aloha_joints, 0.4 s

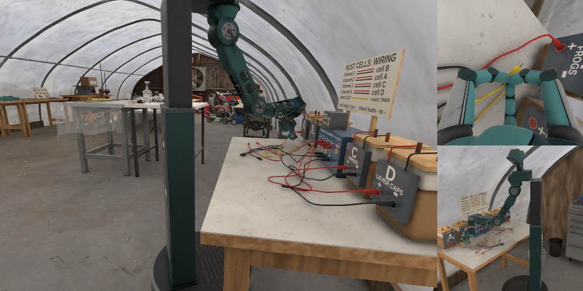R joints -5 25 74 37 -103 25, 576 154 52, 50 35 -79, 82 -48 31, 2, tips 0 -11 136, 5 3 133, -10 6 136. Torso joints 710. Base. Camera -248 -925 327, 32 92 -25, 95 -32 2
[-0.087, 0.434, 1.295, 0.650, -1.790, 0.443, 0.01, 0.000, -0.011, 0.136, 0.005, 0.003, 0.133, -0.010, 0.006, 0.136, 0.710, 0.000, 0.000, 0.000]

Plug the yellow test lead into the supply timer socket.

[-0.013, 0.216, 1.747, 0.674, -1.929, 0.615, 0.00, 0.000, -0.006, 0.132, 0.001, 0.001, 0.131, -0.001, 0.001, 0.130, 0.710, 0.000, 0.000, 0.000]
